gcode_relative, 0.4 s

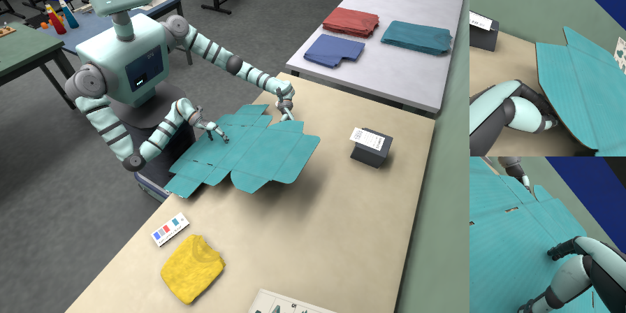R 467 0 798, 46 0 -89, 89 1 46, 81, tips 14 -9 103, 18 88 105, 3 90 106. L 692 132 842, -13 -92 -36, -98 7 18, 0, tips 12 -37 104, 18 -44 105, 3 -47 105. Base. Camera 936 -530 1579, -36 49 -79, 84 55 -4

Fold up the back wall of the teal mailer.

T1 G91 G1 X3.2 Y0.0 Z-4.0 A0.1 B16.3 C-0.1 S80.6
T2 G91 G1 X-37.3 Y-27.2 Z55.9 A1.5 B-3.3 C-7.4 S0.0
